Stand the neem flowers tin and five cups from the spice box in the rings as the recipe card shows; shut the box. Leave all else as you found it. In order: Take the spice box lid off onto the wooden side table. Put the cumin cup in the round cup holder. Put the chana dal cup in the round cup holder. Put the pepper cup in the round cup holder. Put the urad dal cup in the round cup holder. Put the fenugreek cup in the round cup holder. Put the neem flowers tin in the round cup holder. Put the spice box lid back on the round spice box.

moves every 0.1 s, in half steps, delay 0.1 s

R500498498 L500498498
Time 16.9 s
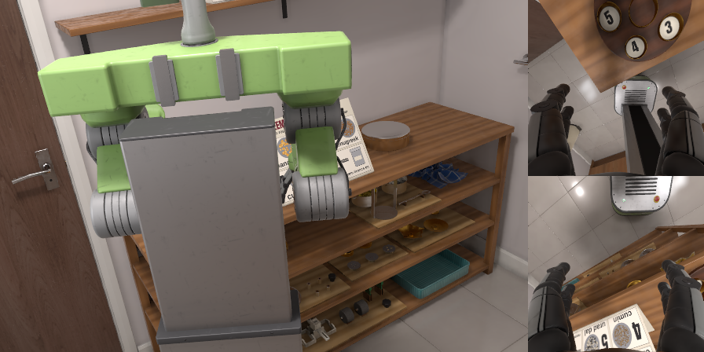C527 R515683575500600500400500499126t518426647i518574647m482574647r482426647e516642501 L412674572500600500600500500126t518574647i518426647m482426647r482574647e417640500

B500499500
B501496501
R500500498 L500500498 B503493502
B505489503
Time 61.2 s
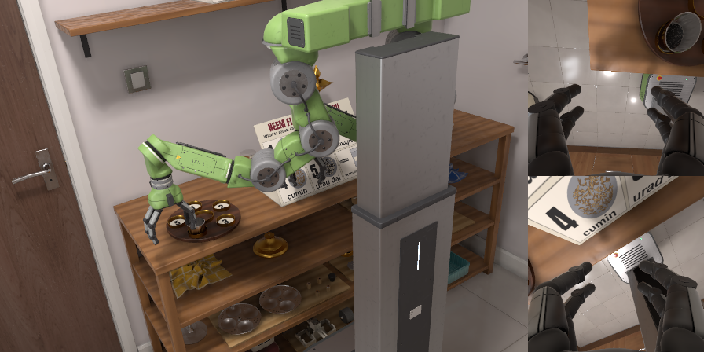C527 R522693622500600500600500499066t518459647i518541647m482541647r482459647e590657610 L418693558500600499585500553100t518558647i518442647m482442646r482558646e489651557

B498429500
B498431499
B497433499
B497435499
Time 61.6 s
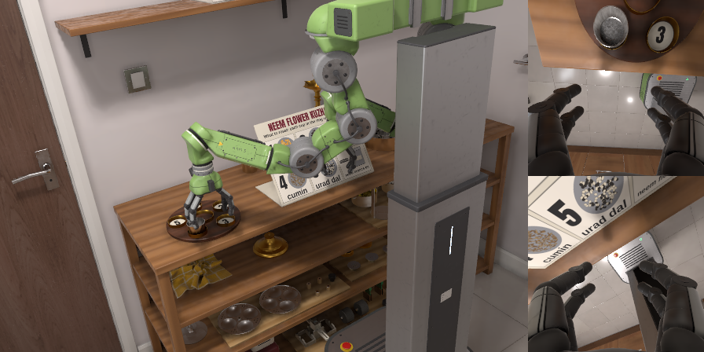C527 R548693637500600500600500499066t518459647i518541647m482541647r482459647e617657625 L445693574500600499585501553100t518558647i518442647m482442646r482558646e516651572

B498440500
B498445500
B498450499
B498456499
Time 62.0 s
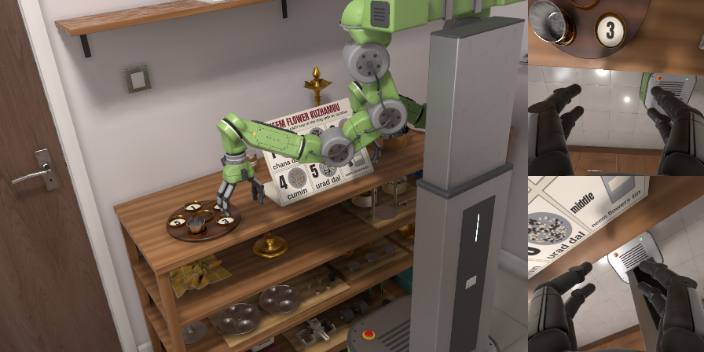C527 R571693650500600500600500499066t518459647i518541647m482541647r482459647e640657638 L468693586500600499585501553100t518558647i518442647m482442646r482558646e539651585

B499463500
B499470500
B499478500
B499486500
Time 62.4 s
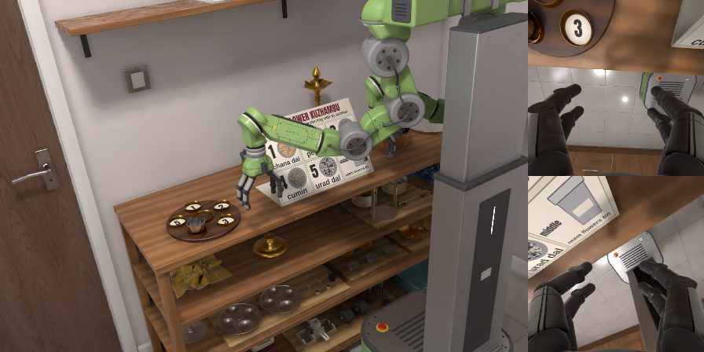C527 R584693657500600500600500499066t518459647i518541647m482541647r482459647e654657646 L481693594500600499585501553100t518558647i518442647m482442646r482558646e554651594

hold
hold
hold
hold
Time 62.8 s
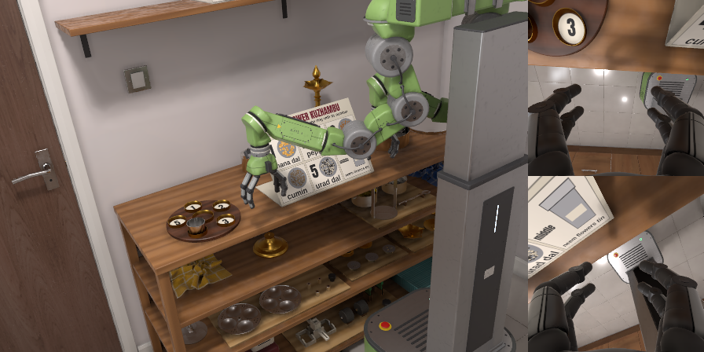C527 R586693658500600500600500499066t518459647i518541647m482541647r482459647e658657647 L483693595500600499585501553100t518558647i518442647m482442646r482558646e557651595

hold
hold
R517498517500508500500
R530500535500516500500e523494497
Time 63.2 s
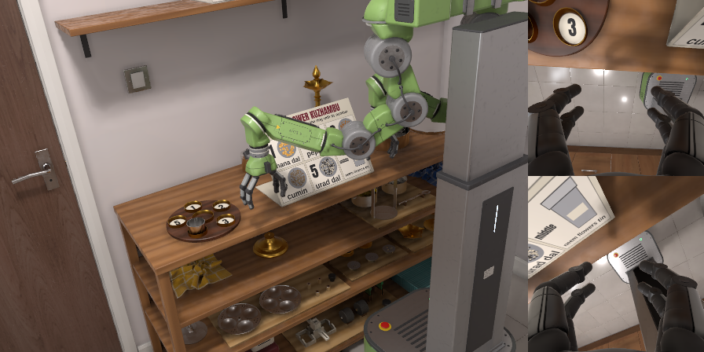C527 R586693658500600500600500498066t518459647i518541647m482541647r482459647e657657647 L483693595500600499585500553100t518558647i518442647m482442646r482558646e557651595

R541500552500522500500
R551500565500528500500
R558500575500530500500
R557498582503530500500
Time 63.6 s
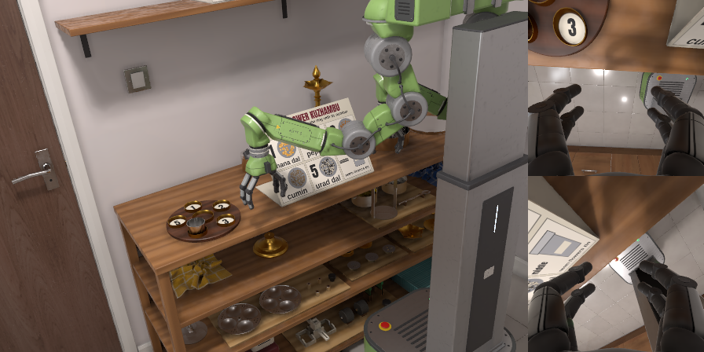C527 R595693670500600499598500480066t518459647i518541647m482541647r482459647e663656646 L482693595500600500585500553100t518558647i518442647m482442646r482558646e557651595

R544498589503530500500
R528500596501532499500
R507500598501532499500
R490498600501530499500
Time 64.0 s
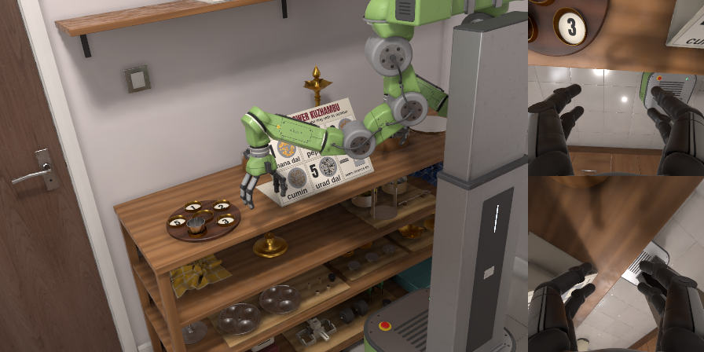C527 R603693690499600499591500458066t518459647i518541647m482541647r482459647e663656646 L483693595500600500585500553100t518558647i518442647m482442646r482558646e557651595

R480498599503530500500
R476498598503530500500
R475498599503532500500
R473500598503532500500
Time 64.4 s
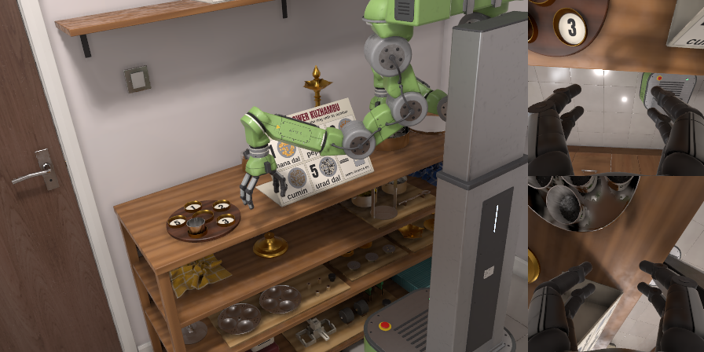C527 R599693711500600499579499439066t518459647i518541647m482541647r482459647e651655658 L482693595500600499585500553100t518558647i518442647m482442646r482558646e557651595

R475508596503530500500
R476516592503530500500
R479524581504532501500
R482528567504530501500
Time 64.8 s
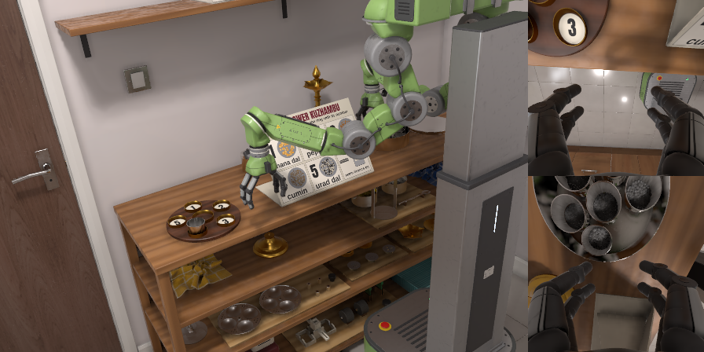C527 R593696731500600499563499422066t518459647i518541647m482541647r482459647e641654673 L482693595500600499585500553100t518558647i518442647m482442646r482558646e557651595

R487526547504524501500
R493518530501520501500
R497508514
Re501474496
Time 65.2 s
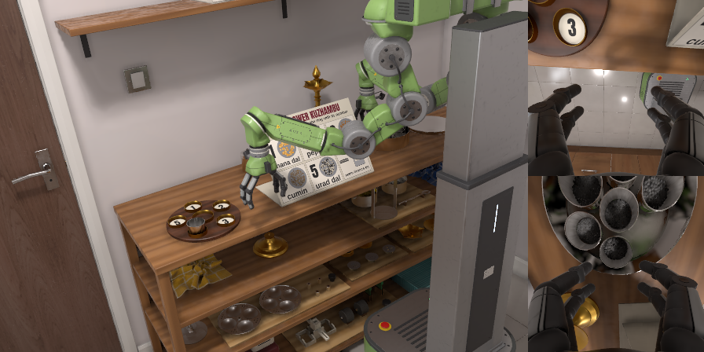C527 R591702741500600499549499413066t518459647i518541647m482541647r482459647e637654681 L482693595500600499585500553100t518558647i518442647m482442646r482558646e557651595

R501500499
hold
R503502500
R506510500
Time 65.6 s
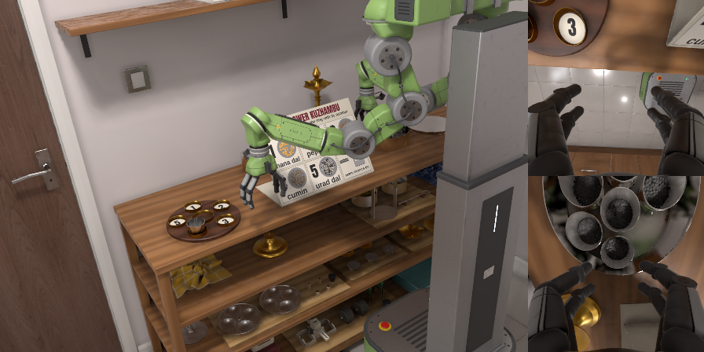C527 R590702741500600500549500413066t518459647i518541647m482541647r482459647e637653681 L483693595500600499585500553100t518558647i518442647m482442646r482558646e557651595

R511522500
R511532497503502500500
R507538499
R504534499
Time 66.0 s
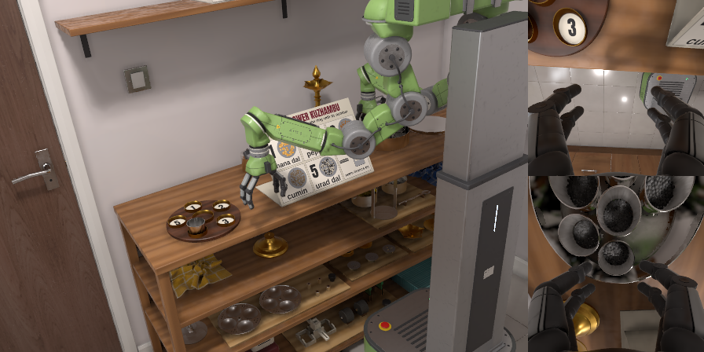C527 R592707741500600501548501412066t518459647i518541647m482541647r482459647e638655680 L482693595500600499585500553100t518558647i518442647m482442646r482558646e557651595

R503526500
R501520499
R501514499
hold
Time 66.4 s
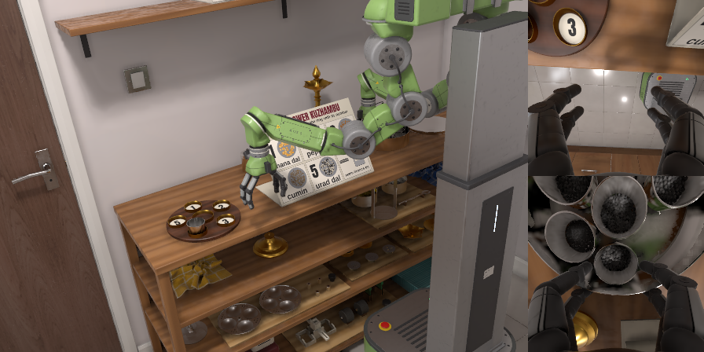C527 R592713741500600501548501412066t518459647i518541647m482541647r482459647e638657679 L482693595500600499585500553100t518558647i518442647m482442646r482558646e557651595

hold
R503498500
hold
Rt500508500i500492500
Ri500488500
Ri500489500
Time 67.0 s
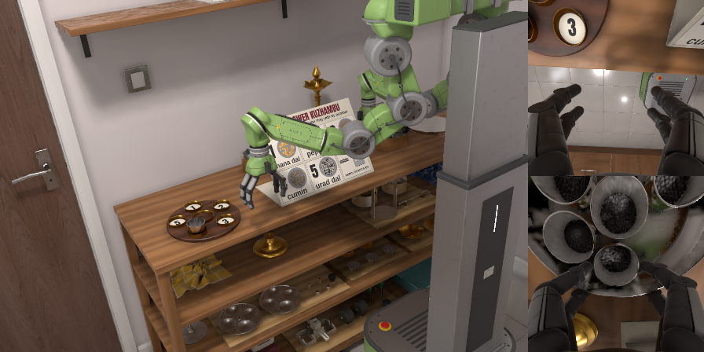C527 R592714741500600501548501412063t518461647i518540647m482541647r482459647e638657679 L482693595500600499585500553100t518558647i518442647m482442646r482558646e557651595

Rt500503500i500492500
Rt500505500i500488500
Rt500508499i500489499
Rt500510499
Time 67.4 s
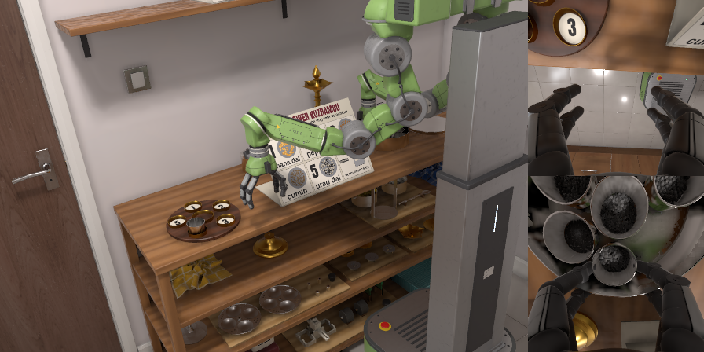C527 R592714741500600501548501412052t518464647i518533647m482541647r482459647e638657679 L482693595500600499585500553100t518558647i518442647m482442646r482558646e557651595

Rt500513498
Rt500515497
Rt500515496
hold
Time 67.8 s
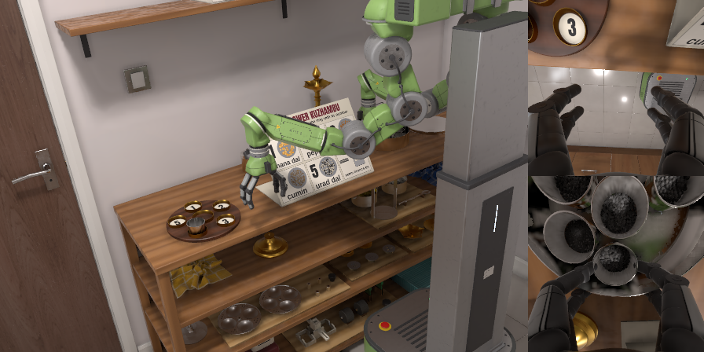C527 R592713741500600501548501412051t518467647i518534648m482541647r482459647e638657679 L482693595500600499585500553100t518558647i518442647m482442646r482558646e557651595

hold
R501478499
R501454499
R503428500500496500500
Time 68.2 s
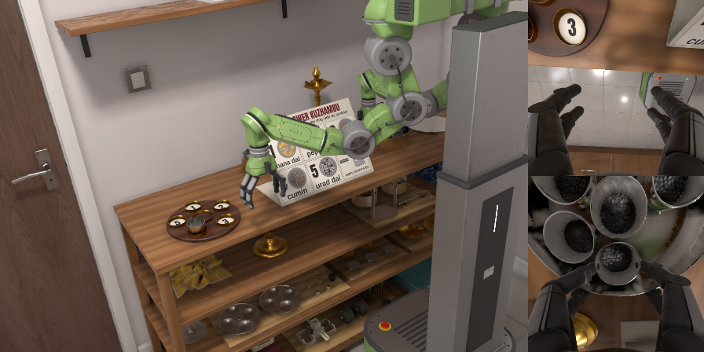C527 R592712741500600501548501412050t518470646i518536648m482541647r482459647e638657679 L482693595500600499585500553100t518558647i518442647m482442646r482558646e557651595

R504416493500490500500
R511426466500486500500
R521450433499484499500
R527474411497484500500
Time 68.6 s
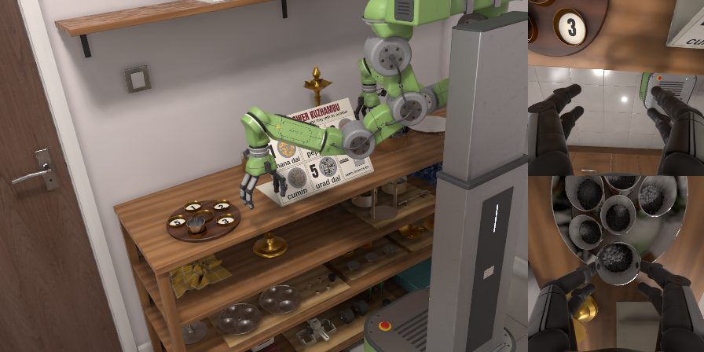C527 R593696738499600502553502415050t518470646i518536648m482541647r482459647e639653678 L482693595500600499585500553100t518558647i518442647m482442646r482558646e557651595

R528492401497482500500
R531500398499482499500
R531502398499482499500
R529502397499482499500
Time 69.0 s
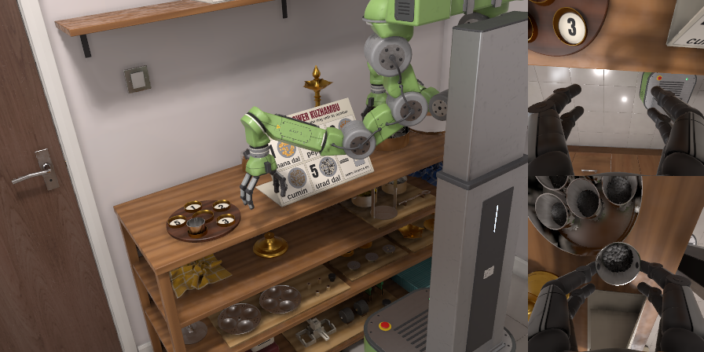C527 R598693718499600502563502423050t518470646i518536648m482541647r482459647e648656663 L483693595500600499585500553100t518558647i518442647m482442646r482558646e557651595

R527502397497484497500
R524500397496482499500
R517500395497482500500
R500502395499482499500
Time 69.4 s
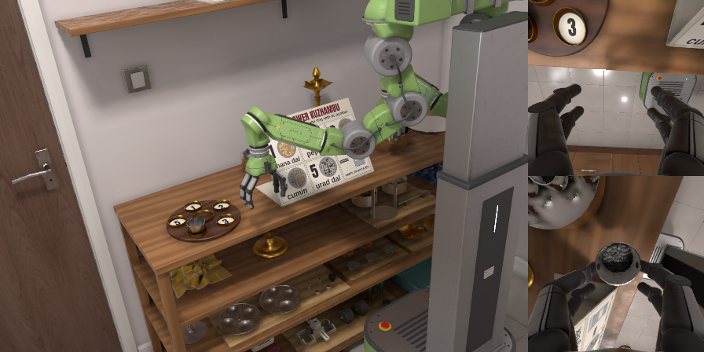C527 R604693696499600501573501432050t518470646i518536648m482541647r482459647e660656649 L482693595500600499585500553100t518558647i518442647m482442646r482558646e557651595

R484502397499482499500
R476502405497482500500
R473502414497484500500
R479500431497486500500
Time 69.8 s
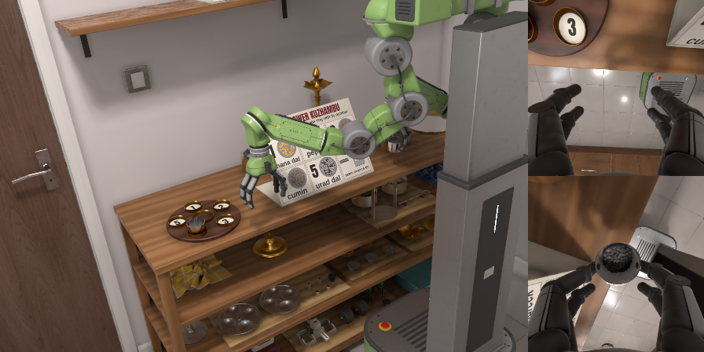C527 R601693674499600502581501442050t518470646i518536648m482541647r482459647e667657644 L483693595500600499585500553100t518558647i518442647m482442646r482558646e557651595

R486500449497490500500
R493500470497494500500
hold
hold
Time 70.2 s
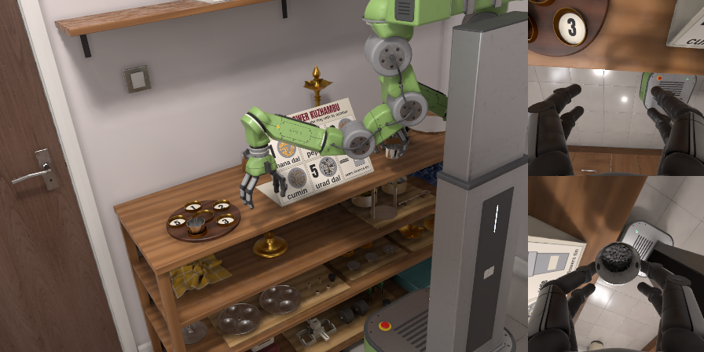C527 R597693663500600501585501448050t518470646i518536648m482541647r482459647e667657645 L482693595500600499585500553100t518558647i518442647m482442646r482558646e557651595

hold
hold
hold
hold
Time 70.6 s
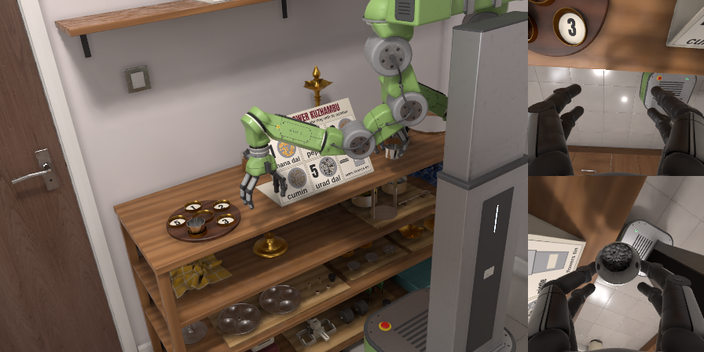C527 R597693663500600500586500448050t518470646i518536648m482541647r482459647e667657645 L482693595500600499585500553100t518558647i518442647m482442646r482558646e557651595

hold
B500501500
B500504500
B500509500
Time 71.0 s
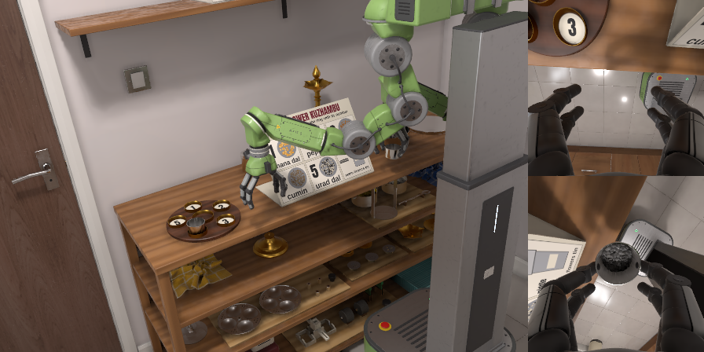C527 R597693663500600500586500448050t518470646i518536648m482541647r482459647e667657645 L482693595500600499585500553100t518558647i518442647m482442646r482558646e557651595

B501516500
B501523500
B501529500
B501535499
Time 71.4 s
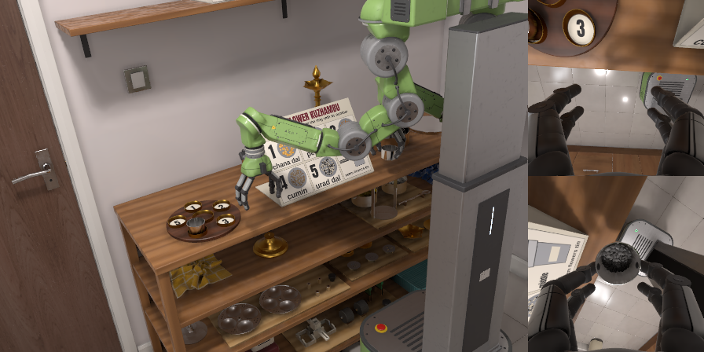C527 R592693660499600500586501448050t518470646i518536648m482541647r482459647e662657642 L478692592499600499585501553100t518558647i518442647m482442646r482558646e551651592

B502541499
B502545500
B502549500
B502553499
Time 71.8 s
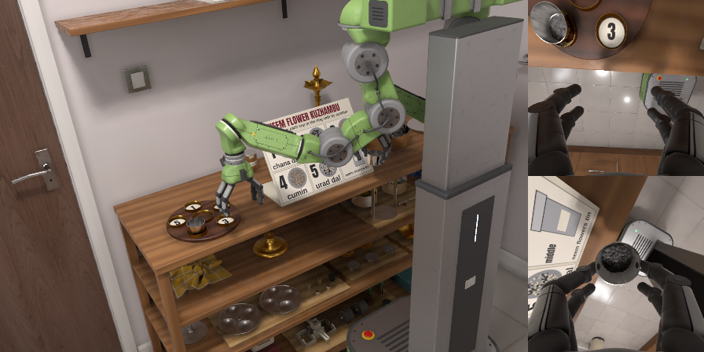C527 R577693652499600500586500448050t518470646i518536648m482541647r482459647e647657634 L462693584500600499585501553100t518558647i518442647m482442646r482558646e536651584

B503557499
B503560499
B503562500
B502563500
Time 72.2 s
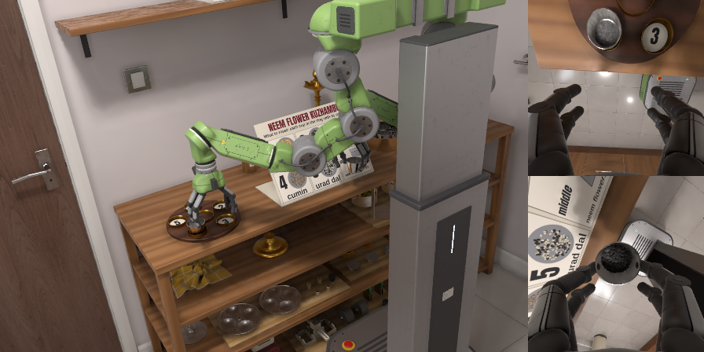C527 R556693640500600500585500448050t518470646i518536648m482541647r482459647e626657622 L441693573500600499585501553100t518558647i518442647m482442646r482558646e515651573

B502563499
B503564499
B503563499
B502561499
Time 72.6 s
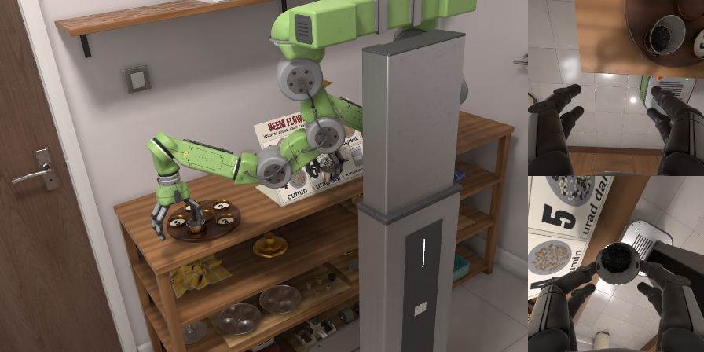C527 R531693627500600500585500448050t518470646i518536648m482541647r482459647e601657609 L416693559500600500585500553100t518558647i518442647m482442646r482558646e491651559

B502559499
B503557500
B503554500
B502550500
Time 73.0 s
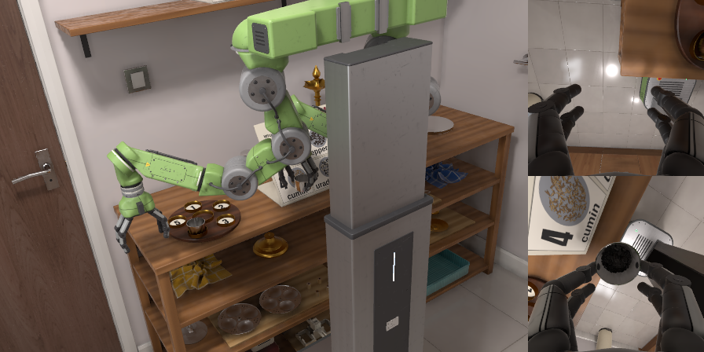C527 R508693614500600500585500448050t518470646i518536648m482541647r482459647e579657596 L394693547500600500585500552100t518558647i518442647m482442646r482558646e468651547

B502545499
B502540499
B501535500
B501529500
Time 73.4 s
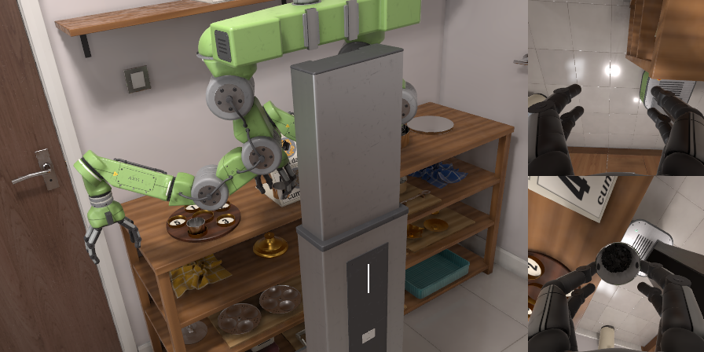C527 R491693605500600500585500448050t518470646i518536648m482541647r482459647e561657587 L376693538500600500585500552100t518558647i518442647m482442646r482558646e451651538

B501523500
B501516500
B500510500
hold
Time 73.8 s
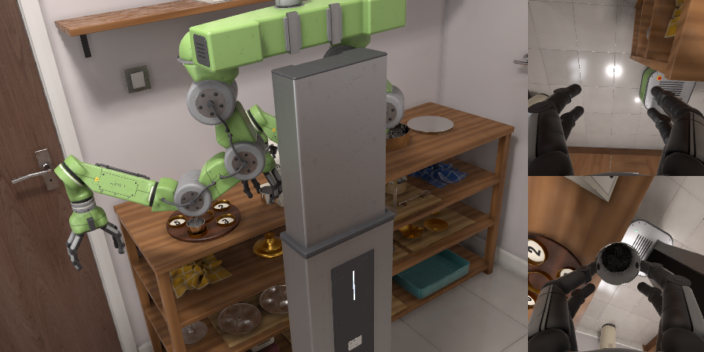C527 R482693600500600500585500448050t518470646i518536648m482541647r482459647e552657582 L367693533500600500585500552100t518558647i518442647m482442646r482558646e441651533

hold
R501498501
R482498507500502500500
R458500517500504500500e458494512
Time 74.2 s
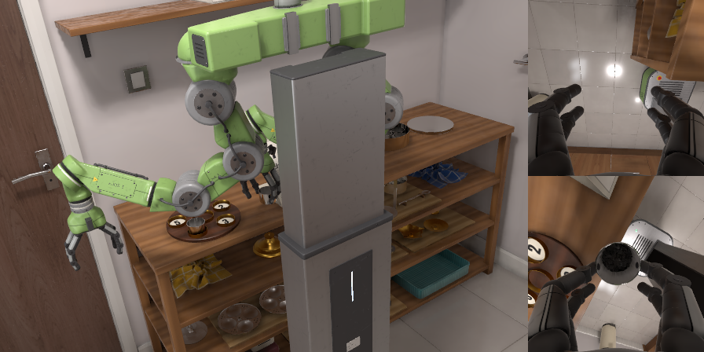C527 R481693600500600500585500448050t518470646i518536648m482541647r482459647e551657581 L366693533500600499585501552100t518558647i518442647m482442646r482558646e441651532

R434500528500506500500
R418498535500508500500
R410498538501508501500
R407498541501508501500
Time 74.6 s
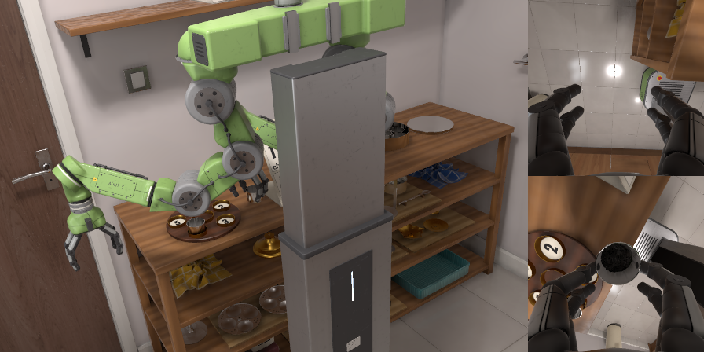C527 R468693605501600500583499444050t518470646i518536648m482541647r482459647e538656585 L366693533500600500585500552100t518558647i518442647m482442646r482558646e440651532

R406498542500508503500
R406496545500508503500
R404496544501508504500
R404496541503508503500
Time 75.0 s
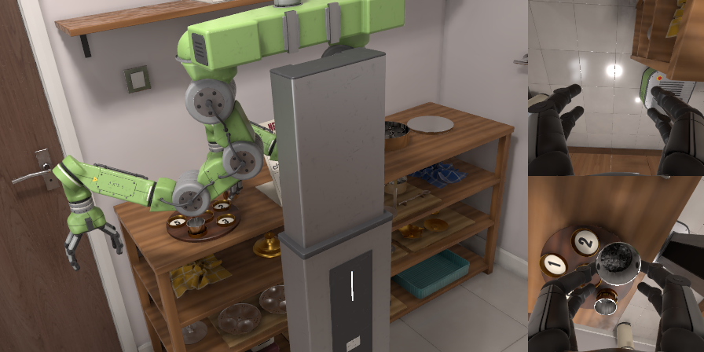C527 R447693614501600499580499439050t518470646i518536648m482541647r482459647e517654592 L366693533500600499585501552100t518558647i518442647m482442646r482558646e441651532

R404498541503508503500
R406502542501508504500
R417506539501508504500
R430508532501508504500
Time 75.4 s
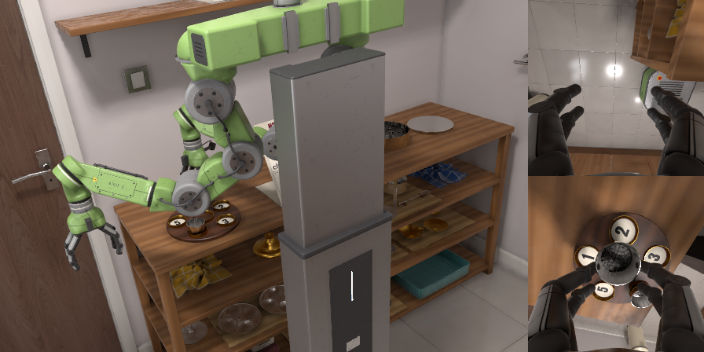C527 R426694623501600500576499435050t518470646i518536648m482541647r482459647e497647600 L366693533500600499585501552100t518558647i518442647m482442646r482558646e441651532

R449508523501508504500
R468506516501506504500
R485502507
Re494478503
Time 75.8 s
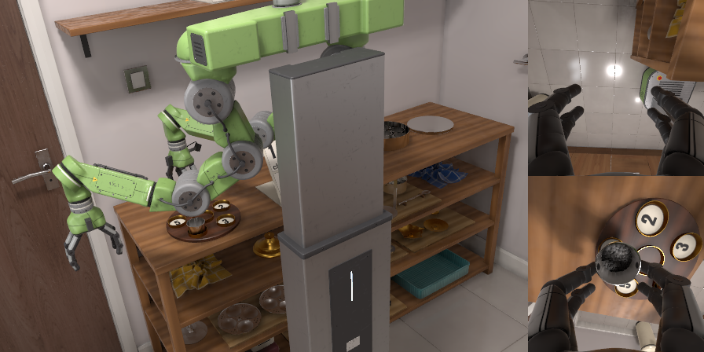C527 R414696629501600500572499431050t518470646i518536648m482541647r482459647e486639604 L366693533500600499585500552100t518558647i518442647m482442646r482558646e441651532

Re497482500
Re497484500
Re496484501
Re496484501
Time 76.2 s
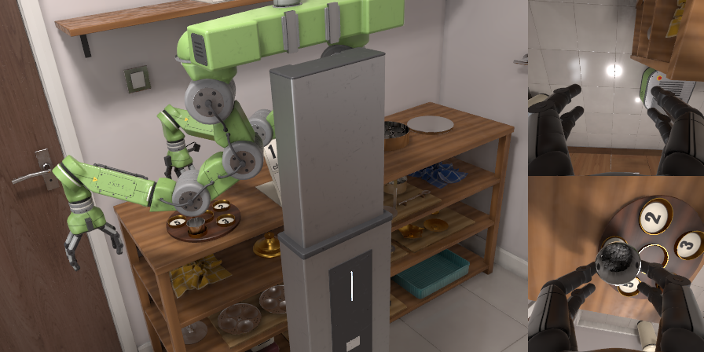C527 R413696629500600500572500431050t518470646i518536648m482541647r482459647e486638604 L366693533500600499585500552100t518558647i518442647m482442646r482558646e441651532

hold
hold
R499512501
R494528503
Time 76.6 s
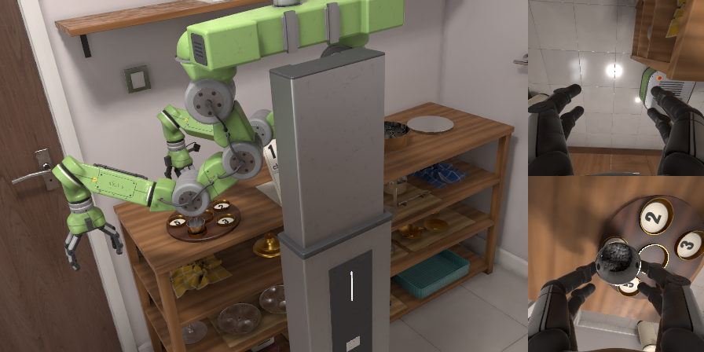C527 R413696629500600500572500431050t518470646i518536648m482541647r482459647e486639604 L366693533500600499585500552100t518558647i518442647m482442646r482558646e441651532

R494540500499500499500
R497544500
R500540500
R503532500
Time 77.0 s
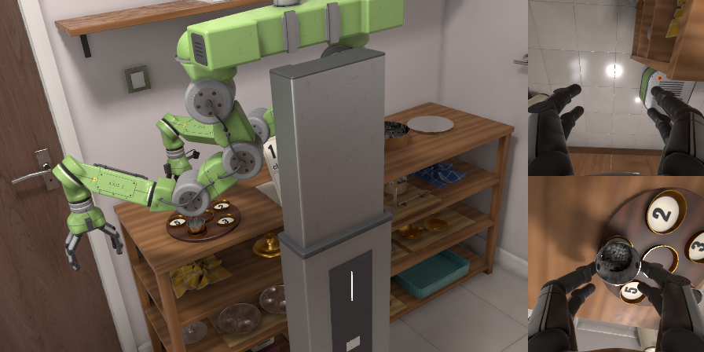C527 R411704630501600500572499431050t518470646i518536648m482541647r482459647e484637605 L366693533500600499585500552100t518558647i518442647m482442646r482558646e441651532

R503522500
R504514499
hold
hold
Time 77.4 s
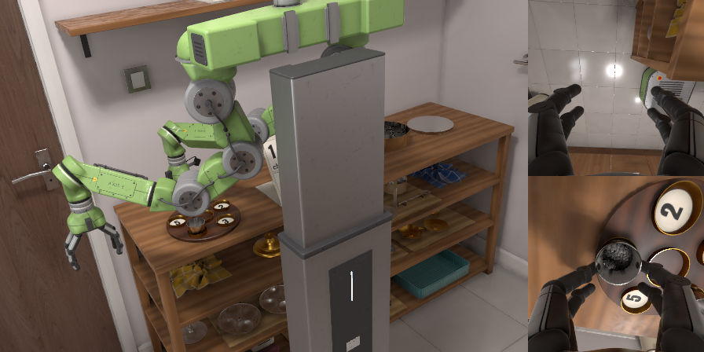C527 R411710630501600500572499431050t518471646i518537648m482541647r482459647e483638605 L366693533500600499585500552100t518558647i518442647m482442646r482558646e441651532

hold
hold
R503498500
hold
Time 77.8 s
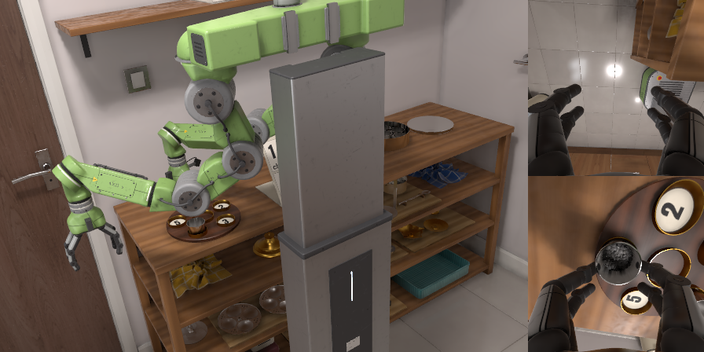C527 R411710630500600500572499431050t518471646i518537648m482541647r482459647e484638605 L366693533500600499585500552100t518558647i518442647m482442646r482558646e441651532

hold
hold
hold
hold
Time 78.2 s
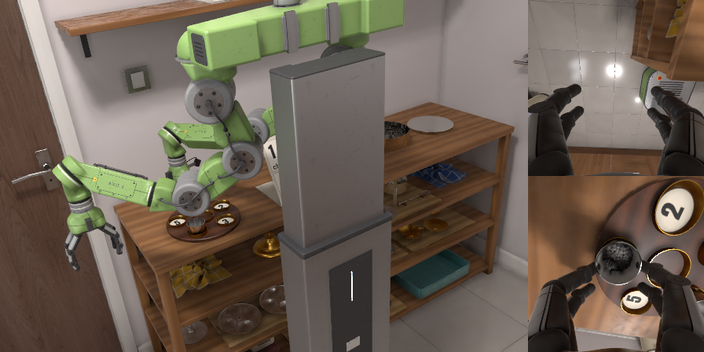C527 R411710630500600500572499431050t518471646i518537648m482541647r482459647e484638605 L366693533500600499585500552100t518558647i518442647m482442646r482558646e441651532

Rt500498500i500493499
Rt500499500i500499500
Ri500501500m500501500r500499500
Rt500500499i500502500m500502500r500498500
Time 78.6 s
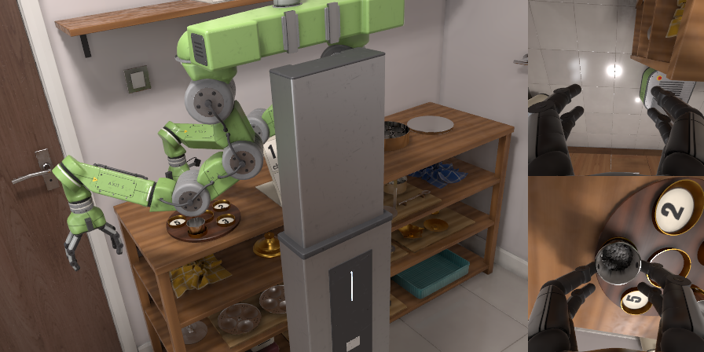C527 R411710630500600500572499431052t518469646i518537648m482541647r482459647e484638605 L366693533500600499585500552100t518558647i518442647m482442646r482558646e441651532

Rt500499500i500503500m500503500r500497500
Rt500497500i500503500m500504500r500496500
R504494499t500491501i500503499m500504500r500496500
R504484499m500501500r500499500
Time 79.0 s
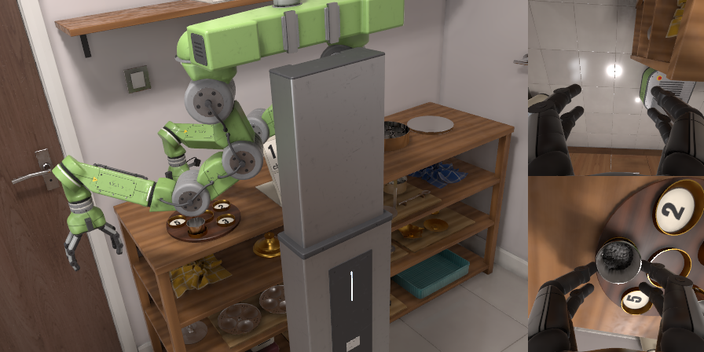C527 R411710630500600500572500431056t518468646i518540648m482544647r482456647e484638605 L366693533500600499585500552100t518558647i518442647m482442646r482558646e441651532

R503468497i500501499m500499500r500501500
R504452499t500498500m500497499r500503499
R513432496500502500500t500499500m500496499r500504499
R527424490500504500500m500497500r500503500
